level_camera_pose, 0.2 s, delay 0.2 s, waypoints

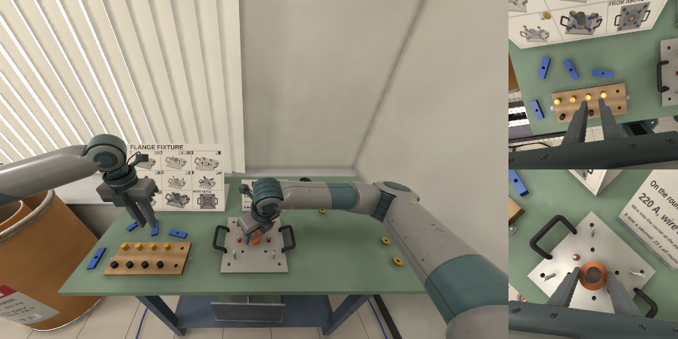R 0 554 361, -13 97 19, 81 0 58, 57. L -341 457 343, 0 100 0, 100 0 0, 23. Base. Head 0 35. Camera 754, 0 58 81, 100 0 0
R500638340487597519581500558057 L415614336500600500600500500023 B500500500 E500500

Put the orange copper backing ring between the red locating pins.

R500639340487597519581500558047
